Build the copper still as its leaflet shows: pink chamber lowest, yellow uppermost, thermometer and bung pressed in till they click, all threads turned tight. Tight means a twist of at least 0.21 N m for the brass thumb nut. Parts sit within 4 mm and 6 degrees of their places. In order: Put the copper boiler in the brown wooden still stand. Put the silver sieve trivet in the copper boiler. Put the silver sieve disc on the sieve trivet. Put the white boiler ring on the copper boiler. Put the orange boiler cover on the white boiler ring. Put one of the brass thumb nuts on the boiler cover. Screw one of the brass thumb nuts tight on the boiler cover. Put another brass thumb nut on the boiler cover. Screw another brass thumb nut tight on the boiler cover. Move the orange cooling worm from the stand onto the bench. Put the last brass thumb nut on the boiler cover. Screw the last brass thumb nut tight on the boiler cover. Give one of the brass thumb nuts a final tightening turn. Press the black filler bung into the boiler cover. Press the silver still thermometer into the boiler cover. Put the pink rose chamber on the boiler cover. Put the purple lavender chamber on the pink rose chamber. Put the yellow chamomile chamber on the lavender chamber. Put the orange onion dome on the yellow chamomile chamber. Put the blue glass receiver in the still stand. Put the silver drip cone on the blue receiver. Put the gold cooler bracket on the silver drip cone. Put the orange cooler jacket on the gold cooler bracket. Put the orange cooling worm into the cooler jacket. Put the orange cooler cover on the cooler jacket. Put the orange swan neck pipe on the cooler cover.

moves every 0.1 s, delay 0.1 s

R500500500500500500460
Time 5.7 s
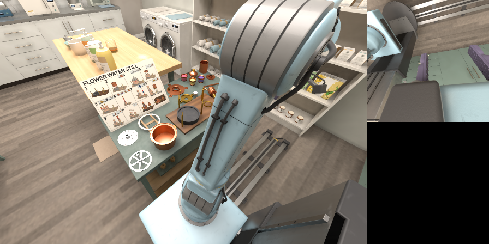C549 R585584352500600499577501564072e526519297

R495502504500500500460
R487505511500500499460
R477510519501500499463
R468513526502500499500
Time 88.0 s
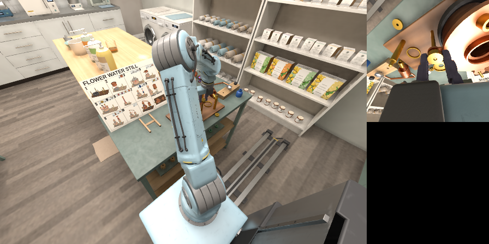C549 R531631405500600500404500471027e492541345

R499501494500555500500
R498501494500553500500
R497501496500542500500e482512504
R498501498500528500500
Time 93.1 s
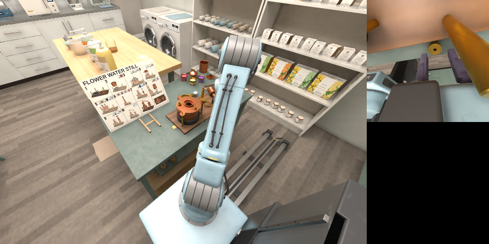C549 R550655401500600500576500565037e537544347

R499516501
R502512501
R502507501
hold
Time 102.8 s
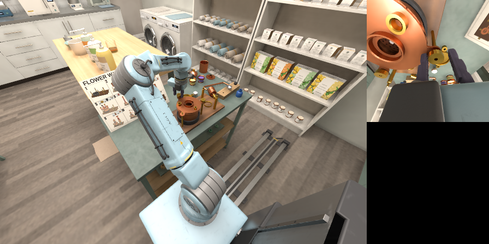C549 R497631414500600499409500542037e462557343

R501500508501448500500
R499499508501447500500
R497499507500447500500
R496500506500447500500
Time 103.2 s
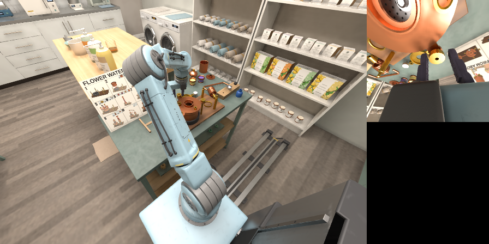C549 R497631417500600500407500463037e472550344

R495500505500448500500
R494500504500448500500
R493500503500448500500
R493500501500447500500
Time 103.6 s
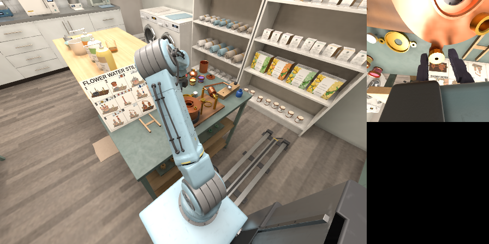C549 R494631419500600500462500407037e480546345

R493499500500448500500
R493500499500448500500
R493500498500447500500
R494500496500447500500
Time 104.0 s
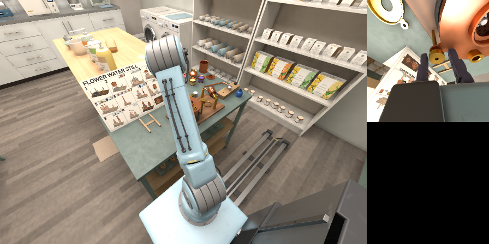C549 R491631419500600500541500409037e487544345

R495500495500447500500
R497500493500448500500
R498500492500447500500
R499500493500447500500
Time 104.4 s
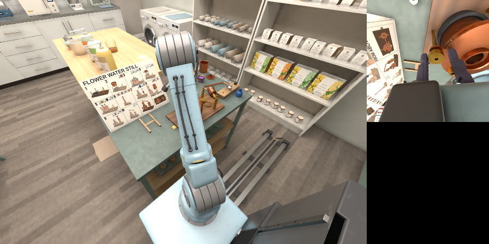C549 R489631416500600499594500467037e494541345

R500500493500448500500
R502500493500448500500
R503499494500448500500
R504500494500447500500
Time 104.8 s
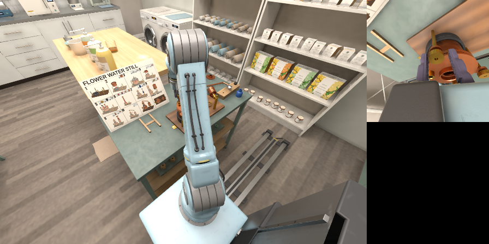C549 R490631413500600499589500545037e501539344

R505500495500448500500
R507500496500447500500
R507500497500447500500
R507500499500448501500
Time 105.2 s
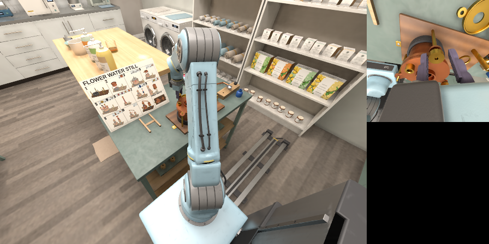C549 R492631411500600499529501596037e509538344

R507500501500447501500
R508501502500447500500
R507500503500448500500
R506500505500448500500
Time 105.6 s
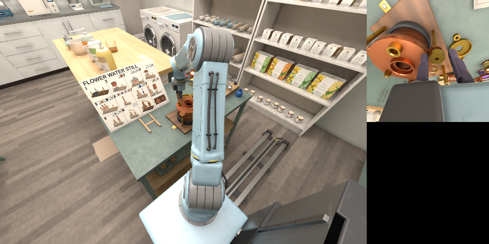C549 R495631412500600499450501587037e516538345

R504500506500447501500
R503501506500449501500
R501500505500459500500
R499500504500472500500
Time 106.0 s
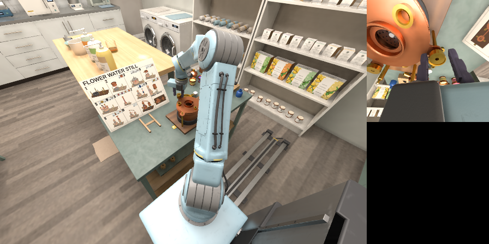C549 R497631414500600499404500528037e523541347

R498500503500486500500
R500500501500496500463
hold
hold
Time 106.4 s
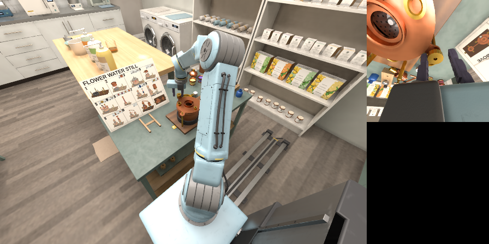C549 R496631415500600499400500509037e525542349

hold
hold
hold
hold
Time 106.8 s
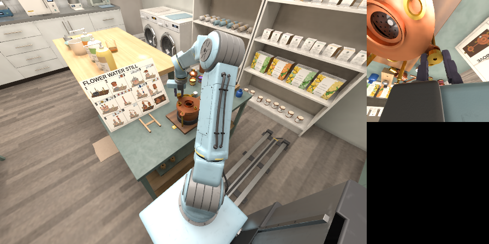C549 R496631415500600499400500509026e525542349

hold
R501500498500514500500
R500500497500529500500
R499500495500541500500
R498500495500549500500
